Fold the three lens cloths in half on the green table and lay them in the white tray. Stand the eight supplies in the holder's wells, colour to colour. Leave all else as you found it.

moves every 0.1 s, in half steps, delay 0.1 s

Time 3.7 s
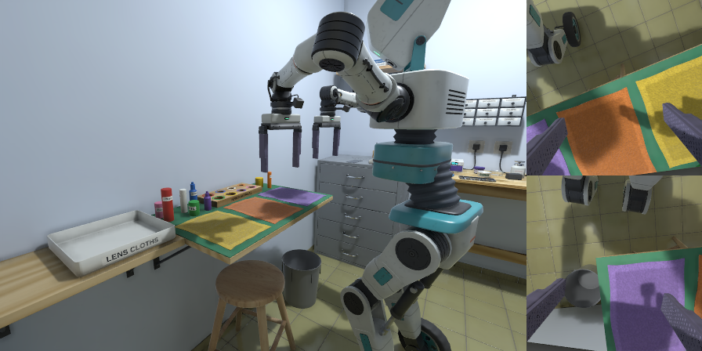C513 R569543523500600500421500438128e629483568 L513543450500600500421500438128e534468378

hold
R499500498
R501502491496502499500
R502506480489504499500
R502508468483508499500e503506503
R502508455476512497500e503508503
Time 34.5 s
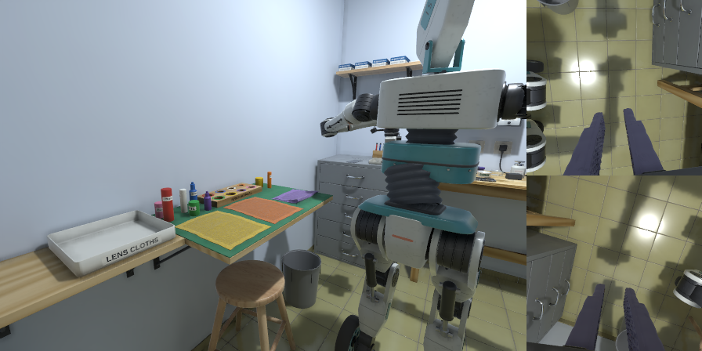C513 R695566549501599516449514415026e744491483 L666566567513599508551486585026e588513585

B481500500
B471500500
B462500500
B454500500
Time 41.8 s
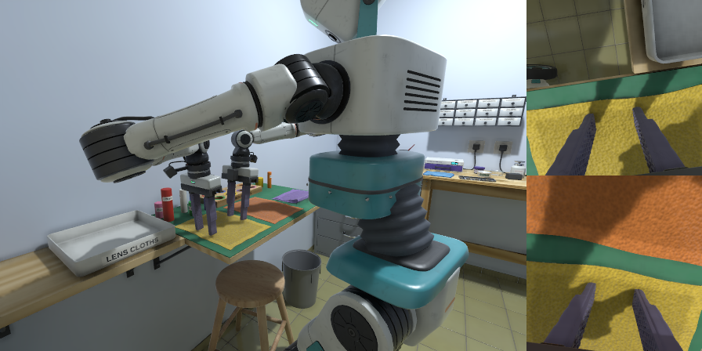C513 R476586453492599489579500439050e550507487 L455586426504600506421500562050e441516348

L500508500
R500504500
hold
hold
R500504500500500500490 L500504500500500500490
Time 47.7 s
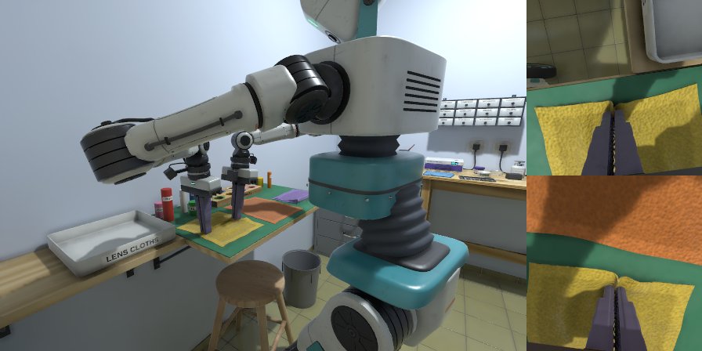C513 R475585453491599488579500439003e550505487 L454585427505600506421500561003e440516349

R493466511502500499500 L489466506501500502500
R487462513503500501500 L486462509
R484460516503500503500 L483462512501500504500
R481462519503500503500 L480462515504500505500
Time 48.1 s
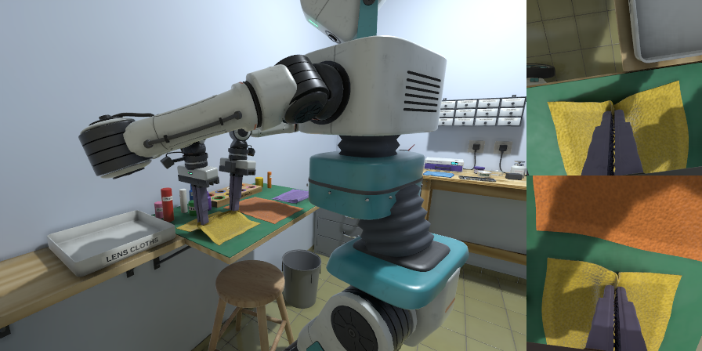C513 R473578455490599489579501439003e550503487 L452578429504600507421499561003e440514349

R477462520506500504500 L476464516504500505500
R477464520506500504500 L474464519502500506500
R476466522506500504500 L473466519502500506500
R474468523504500505500 L473468521504500505500
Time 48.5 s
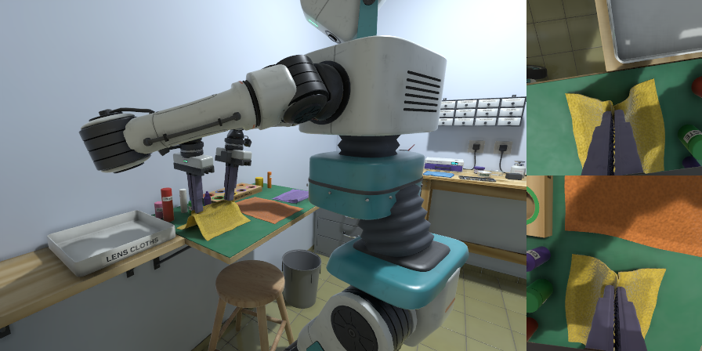C513 R468570459487599492579506439003e548498487 L447570433500600509421494561003e439512352

R473470521504500505500 L473470519504500505500
R474470523506502504500 L471470520504500507500
R471470526506502506500 L469470522504500507500
R469470527506500506500 L466470524504500507500
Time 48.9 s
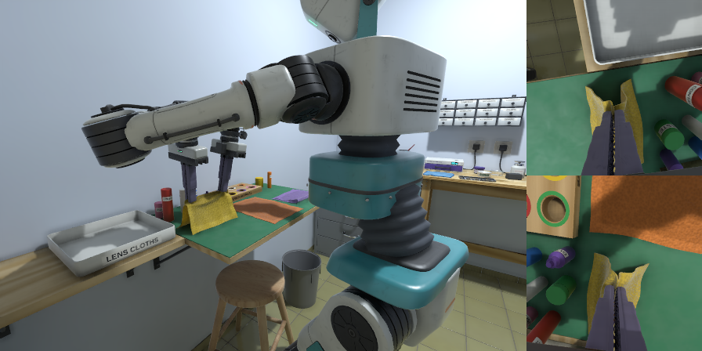C513 R462563464483598495579510439003e546495485 L441563437496599513421489561003e438511355

R467472527506500506500 L466472526504500507500
R469474527506500506500 L467474523504500507500e496486514
R474478523506500506500 L473480519504500507500
R481484519506500506500 L478484516505500509500
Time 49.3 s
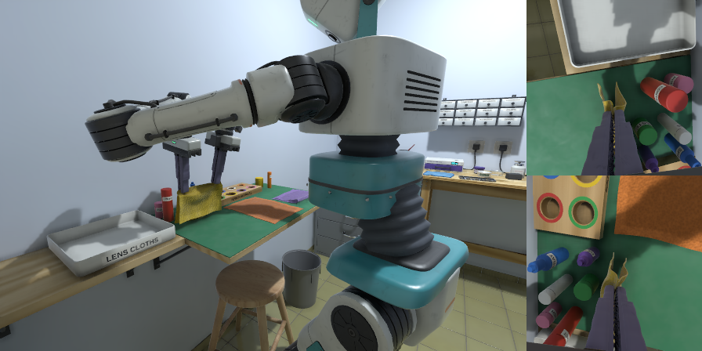C513 R455557469479598498578516440003e544492481 L434557442492598516422484561003e437508358

R490492509506500506500 L488492508504500507500
R501498502504500505500 L500498500504500505500
R511502494503500503500e512492517 L510504491e502500493
R517506488503502503500 L516506484501500504500
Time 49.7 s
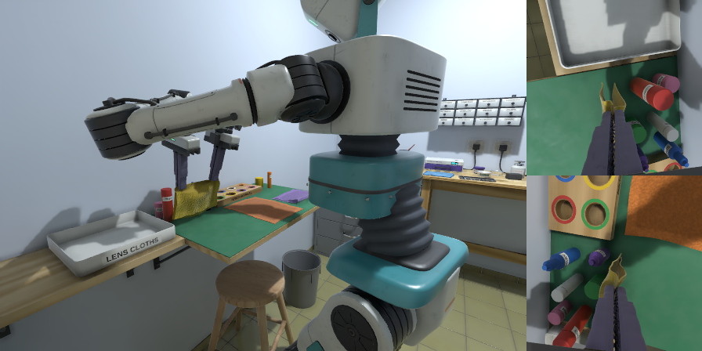C513 R453556470475597501577521440003e544491482 L433556444488597519423479560003e437508358

R519508488503502503500 L518508484503500503500
R519510488503500501500 L518510484503500503500
R519514486503500501500 L518512484501498504500
R519518488503500503500 L518516484501500504500
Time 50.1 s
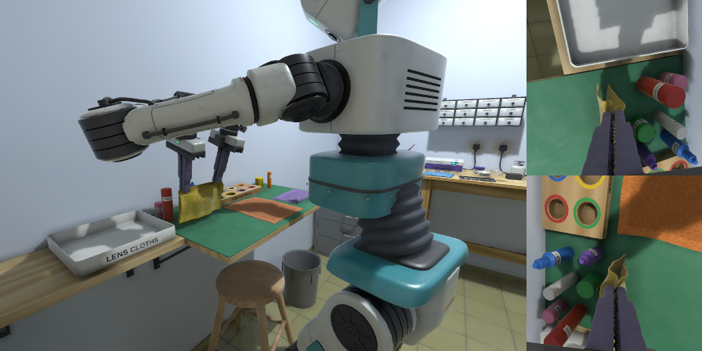C513 R457557467472596503577524441003e547490486 L437557441485597521423476559003e438508354

R519518488503500503500 L515518487501500504500
R516516491 L513516489
R512512492503500501500 L510512491501500502500
R507508496 L506508492
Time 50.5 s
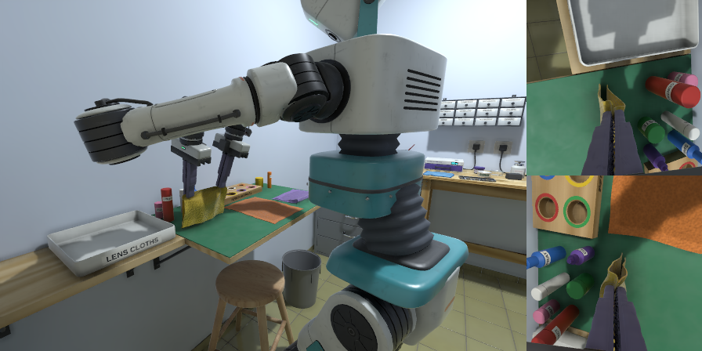C513 R461561464470595505576527441003e550492490 L440561438483596522424473559003e438509350

R504504499
R503504501
L500502500
hold
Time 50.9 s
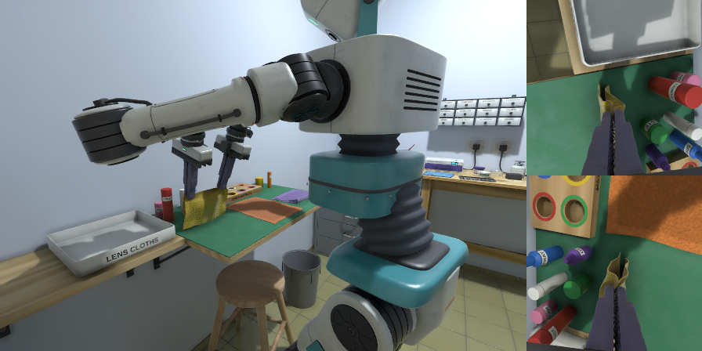C513 R461561464470595505576528441003e551492490 L441561437483596522424473559003e438508349

hold
hold
hold
hold
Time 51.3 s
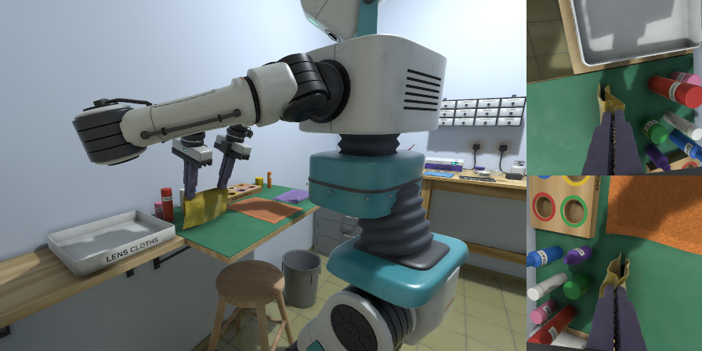C513 R461561464470595505576528441003e551492490 L441561438483596522424473559003e438509349

R504500499 L503502495501500502500
R509502495 L506504494
R514506491503500501500 L511506490501500502500
R517508488 L517508486501500502500
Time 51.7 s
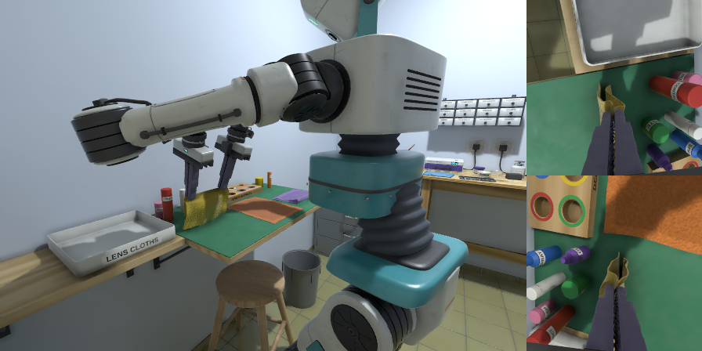C513 R462562463470595506576528441003e551492490 L442562437482596523424472559003e439509349

R520510485503500501500 L518510484501500504500
R522512484503500503500e507496508 L519514481501500504500
R521516487e509496508 L522516483503500503500
R520516485501500504500 L520516483
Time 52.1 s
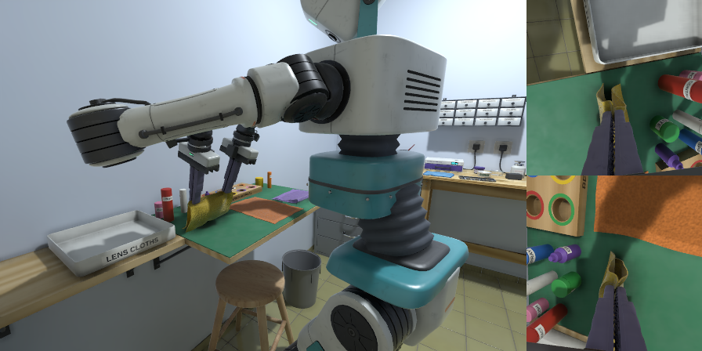C513 R467565460467594508575531442003e553492493 L447565433480595525425469558003e440509344

R520518485503502503500 L518518484501500504500
R519520488 L518520484501500504500
R517522488503500501500 L516522484501500504500
R519522488503500503500 L517522486503498503500
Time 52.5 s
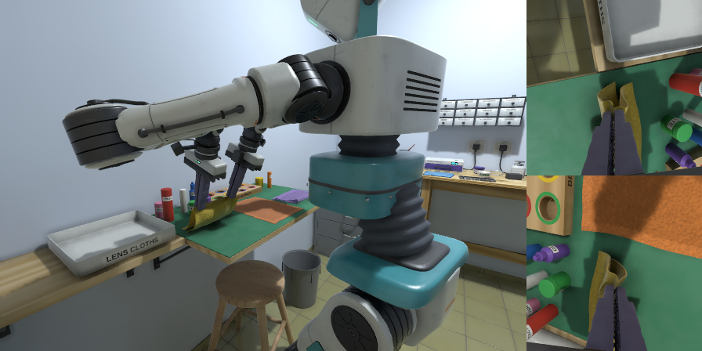C513 R471568457465593509574533442003e554493494 L450569430478594526426467558003e440509342

R519524488503500503500 L517522486503500503500
R517524488503500503500 L514524485501500504500
R517524488503500503500 L516524484501500504500
R517524488503500503500 L517524486501500504500
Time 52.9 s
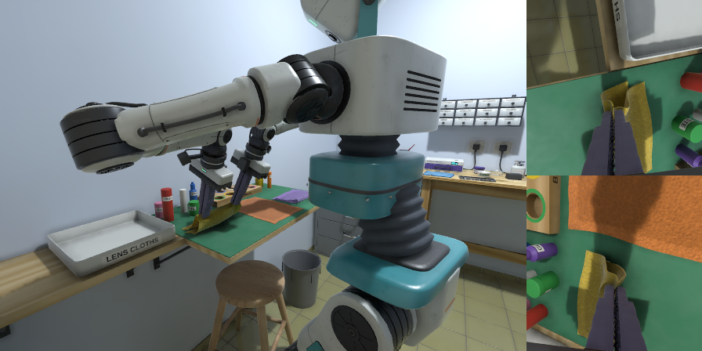C513 R475574454462592511573537443003e556496495 L454574427476593528427463557003e442510339

R515524489 L515524487501500504500
R516524491503500501500 L515524487503500503500
R517524488505500503500 L515524487503500503500
R515522489 L515524487501500504500
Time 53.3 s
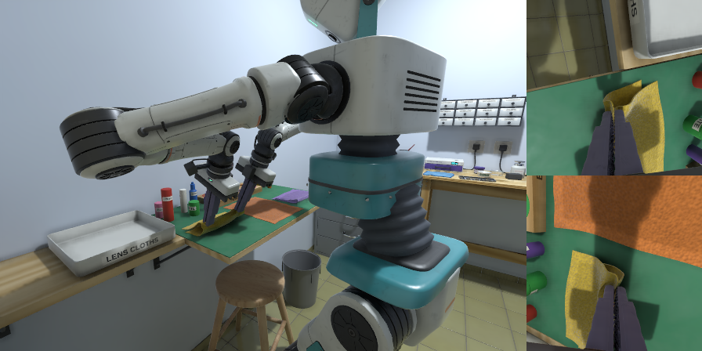C513 R478579451460591513573540444003e556499495 L458579424473591530428460556003e443512336

R514522491503500503500 L513522487501498504500
R511518494 L510518491
R509514495 L506514494501500502500
R505508496 L504510494
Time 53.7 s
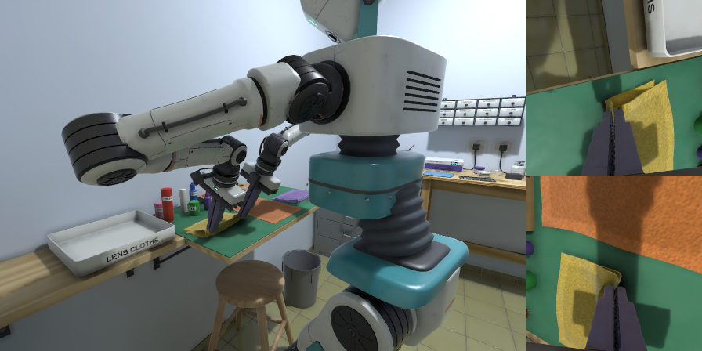C513 R481583449458590514572542444003e556501494 L460583423472591531428458555003e444513336

R504504499
R503502501
hold
hold
R501500502502502499525 L497500499501500502525
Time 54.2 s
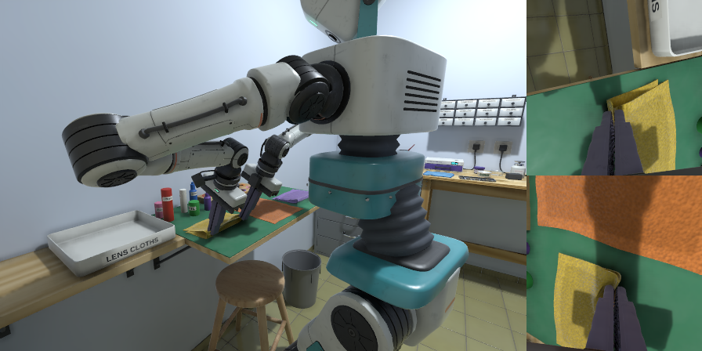C513 R481584449458590514572542445003e556502494 L461584422471591531428458556003e444514335

hold
hold
R501500502500500500500
hold
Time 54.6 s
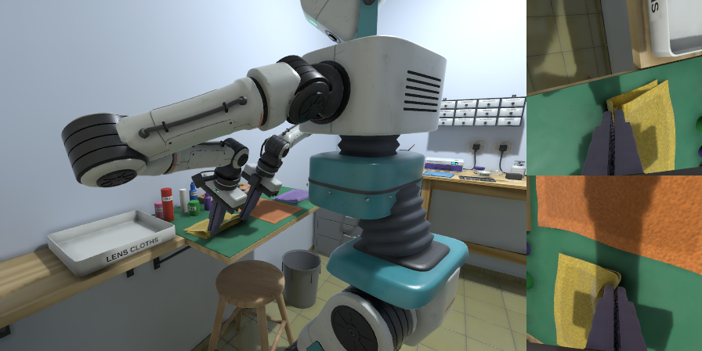C513 R481584449459590515572542444012e556502494 L460584422471590532428457555013e444514335

L501500502
hold
hold
hold
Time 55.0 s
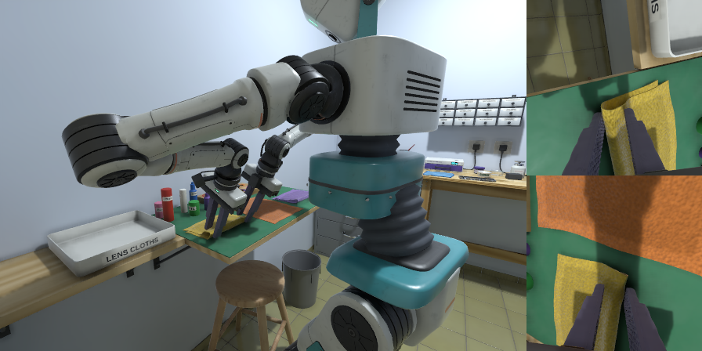C513 R481584449458590514572542444028e556502494 L460584422471590532428457555028e444514335

hold
R503500497499500498500 L505500496497500497500
R508500493496500495500 L510500493496500495500
R513496489493500492500 L513498489493500492500
R517492488491500490500 L517494486490500489500
R513488489489500487500 L513486489489500485500
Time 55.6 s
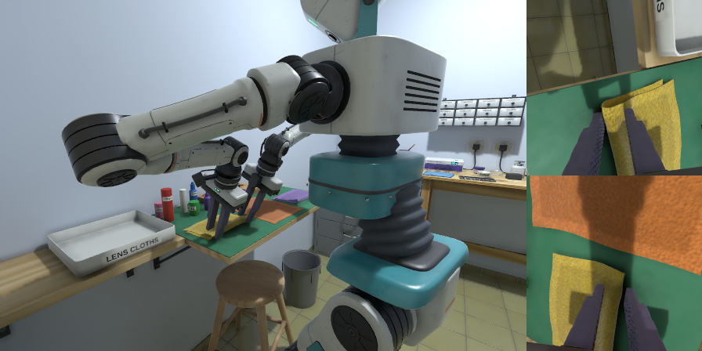C513 R483583447463592511573537443028e556501495 L463583420475593528427463557028e444513336

R508480493488500483500e499478503 L508480493486500483500
R504468494486500481500 L504470494486500481500
R505462496486500481500 L505462496486500483500e488478514
R504474499490500489500 L504472499493500490500e493484511
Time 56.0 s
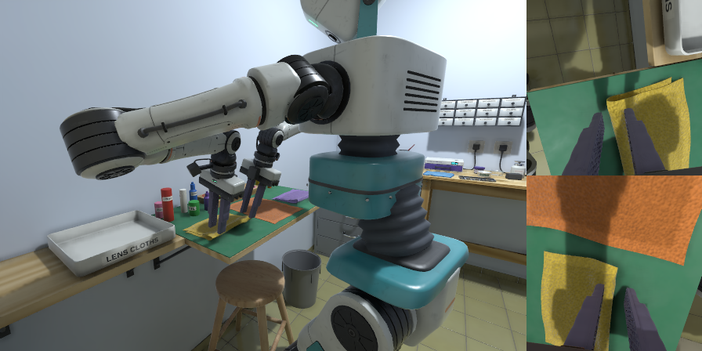C513 R485579446473596503577524440028e556498495 L464579419486597520423477560028e442511337

R501490497
L502500499499500498500
L500500500
hold
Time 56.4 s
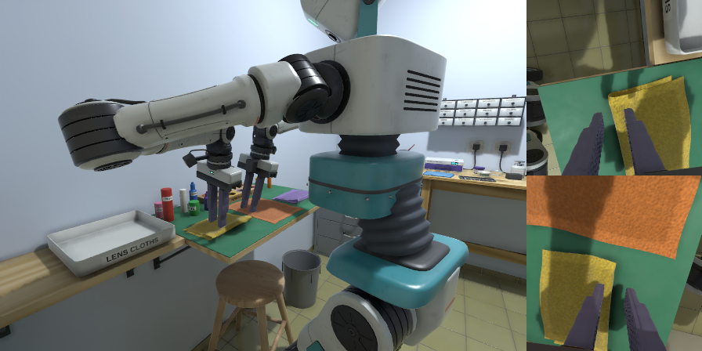C513 R486575445478597499578517439028e556497495 L465576419491598516422483560028e441509339

R501500502500500500515 L501500502500500500515
R504498511499500498500 L503498510
R509494522499500496500 L509494520497500499500
R514490537498500494500 L515490535494500496500
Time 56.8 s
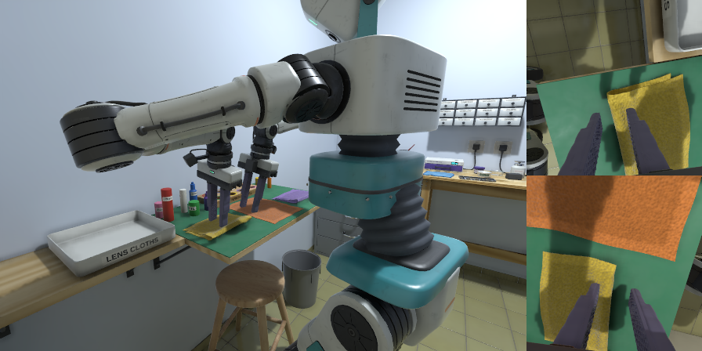C513 R486575447479598499578516440043e557496496 L466575420491598516422483560043e441509340

R522488548498500492500 L522488548494500494500
R525488559497500490500 L525486559496500493500
R529490564497500490500 L529488564496500493500
R532494567497502490500 L533494569494500494500
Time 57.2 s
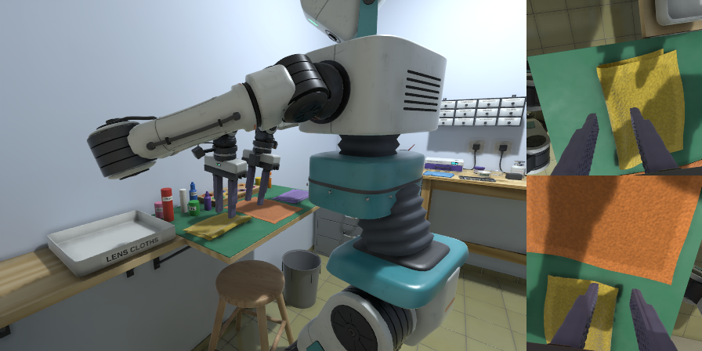C513 R492572460485599497579510439043e565495502 L471572433497599512421490561043e440517359

R535498571498502492500 L534498573494500494500
R538502578498502494500 L536502579496502495500
R541506583500502494500e548494525 L538504585499504496500
R542508585500502494500e552492523 L539508588
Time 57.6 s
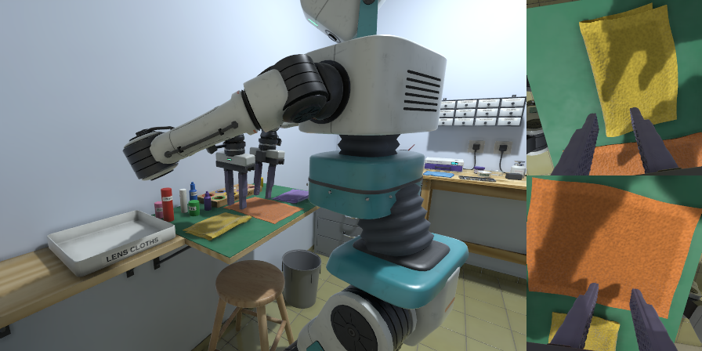C513 R499572474490599495578505438043e573495507 L478572448501600508422496562043e442521375

R541508583499504496500 L538510586499502498500
R538512574499504496500 L533512578499502496500
R533514563500502494500 L530514566499502496500
R523516545500502494500 L521516546499502498500
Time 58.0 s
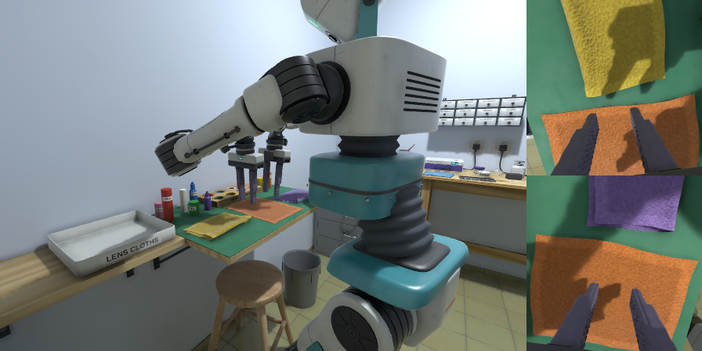C513 R508575492493600495577502436043e584495511 L486575466503600506423499564043e449523395

R513520527 L513518527499502498500
R506532511501502497500 L506530511
R501542502 L501542502
R500542500 L498542501
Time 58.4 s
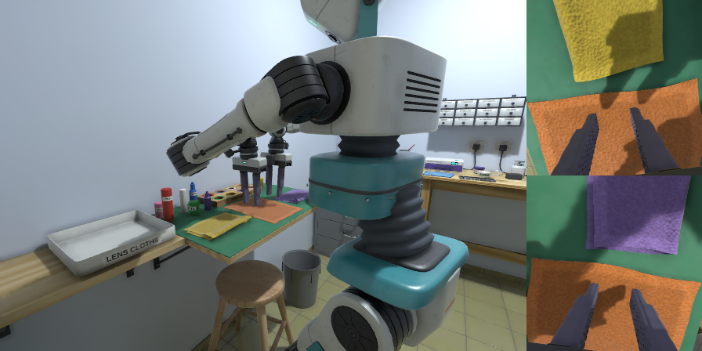C513 R510580497496600495576500435043e586497512 L488580471504600505424500565043e453524401

R502536499 L500536500
R500524500 L500524500
R498514501 L500516500
R500506500
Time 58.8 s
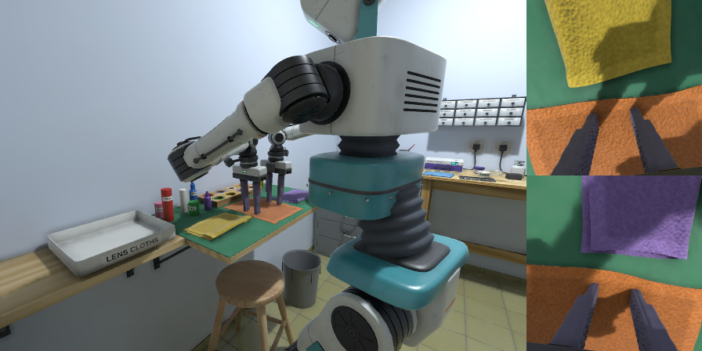C513 R510587497496600495576500435043e585502511 L488587471504600505424500564043e454528399

R500504500e500494500 L500504500
L500504500
hold
hold
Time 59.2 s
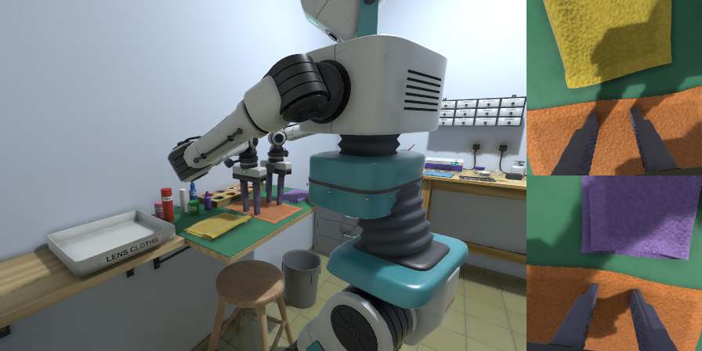C513 R510587497496600495576500435043e585501511 L488587471504600505424500564043e454528399

R500504500498500501490 L500504500500502500490
R500504500498500501490 L500504500500502500490
R500504500500500500490 L500504500500500500490
hold
hold
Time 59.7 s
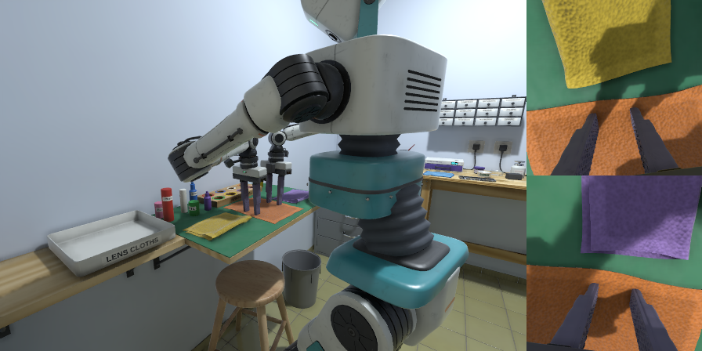C513 R510587497495600495576500435043e585501511 L488587471504600505424500565043e454528399

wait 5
R500504500500500500492 L500504500500500500492
hold
hold
hold
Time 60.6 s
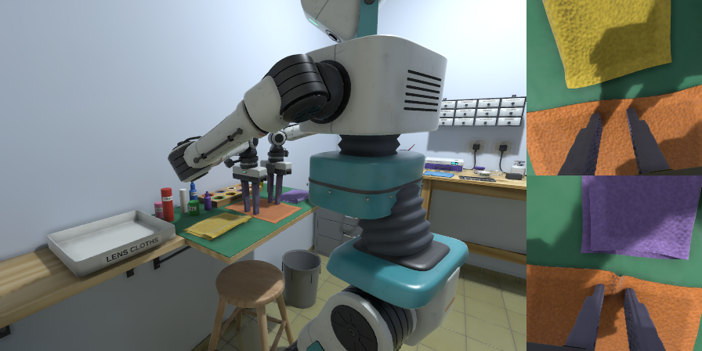C513 R510587497495600495576500435026e585501511 L488587471504600505424500565033e454528399

hold
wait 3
R500504500500500500492 L500504500499500498490
L500504500499500498490
R500504500498500501492 L500504500500500500490
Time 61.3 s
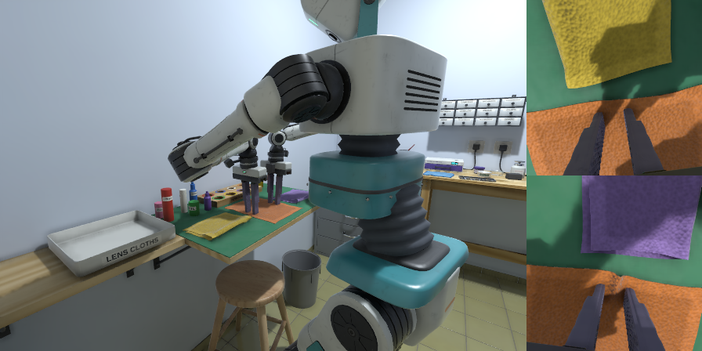C513 R510587497496600495576500435026e585501511 L488587471505600505424500565027e454528399

hold
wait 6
R500504500500500500493 L500504500500500500495
hold
hold
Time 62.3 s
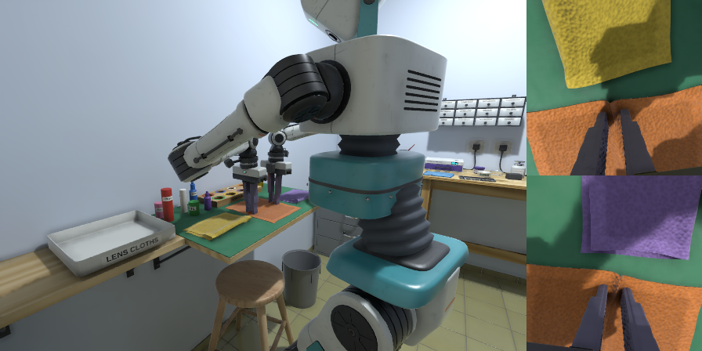C513 R510587497495600494576500435019e585501511 L488587471504600505424500565017e454528399

hold
hold
hold
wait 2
R500504500500500500496 L500504500500500500496
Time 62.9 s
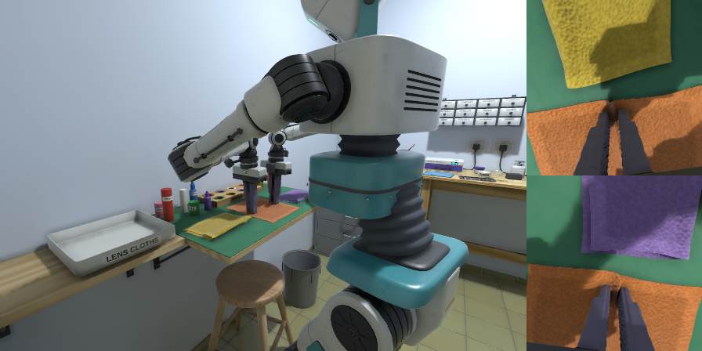C513 R510587497495600495576500435012e585501511 L488587471504600505424500565013e454528399

hold
L500504500500498500497
hold
L500504500499500498497
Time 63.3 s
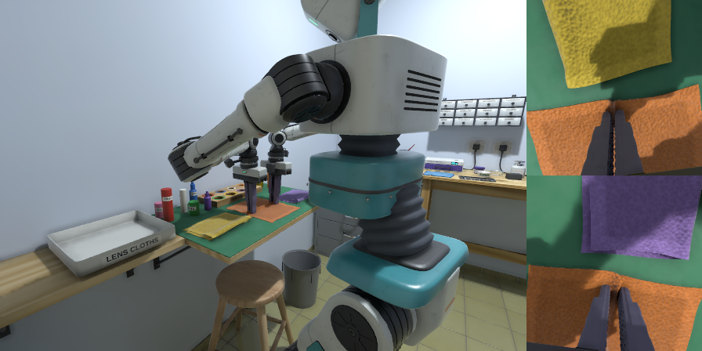C513 R510587497495600495576500435011e585501511 L488587471504600505424500565004e454528399

R502504499500500500497
L500504500500500500500
L500504500500500500505
hold
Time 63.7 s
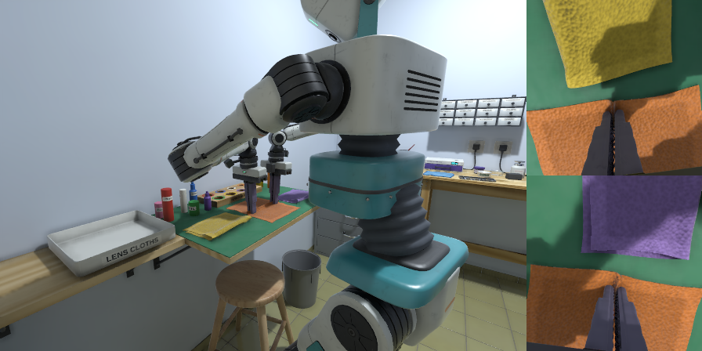C513 R510587497495600495576501435003e585501511 L488587471505600505424500565003e454528399

hold
hold
hold
hold
R500498500 L498496501
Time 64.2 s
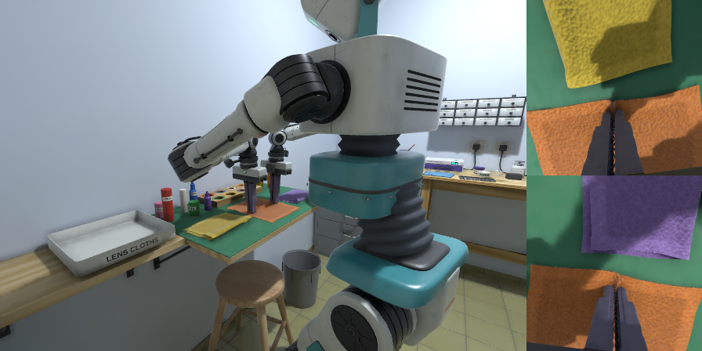C513 R510587497495600495576501435003e585501511 L488587471505600505424500565003e454528399

R499490503 L496490501
R497478503 L495478504
R494470506 L494470506
R490466507500500500497 L490466507501500502500
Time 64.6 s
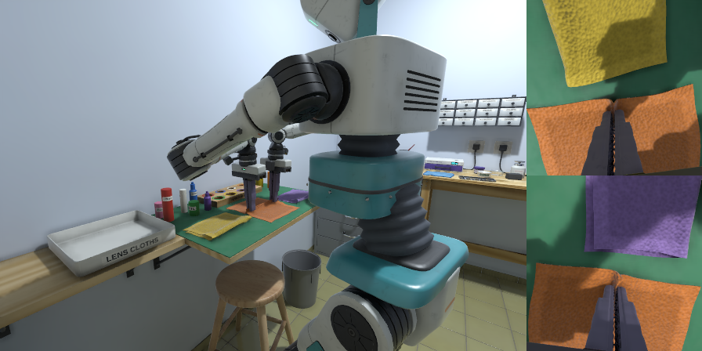C513 R509584497495600495576500435003e585500511 L487584471505600505424500565003e454527399

R487462511503500501500 L487464511
R483462514503500503500 L483460514503498503500
R480462515503498503505 L481462514504498505500
R474462519503498503500 L478464516504498505500
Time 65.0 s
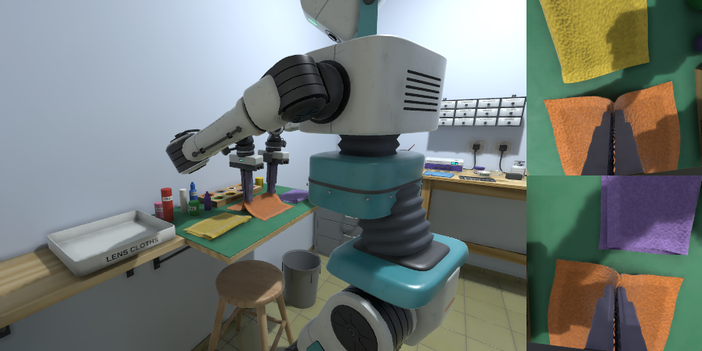C513 R506575500493600496577503436003e584495511 L484575474502600507423497564003e452522402

R473464521504498505500 L474464519504498505500
R473466521504498505500 L475464521504498505500
R473468521506498504500 L475468521504498505500
R473470521506498504500e489480497 L474470519504498505500
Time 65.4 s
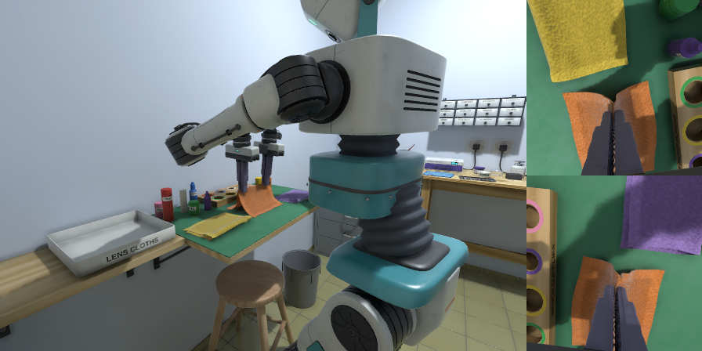C513 R500568504490600499577507437003e582493511 L479568478499600510423493563003e452518403

R473470521504500507500e486482496 L473470519504498505500
R470468524504500507500e488484495 L471468522506498506500e494474508
R468468525506498506500 L470468524506500506500
R468468525506498506500 L469470522506500506500
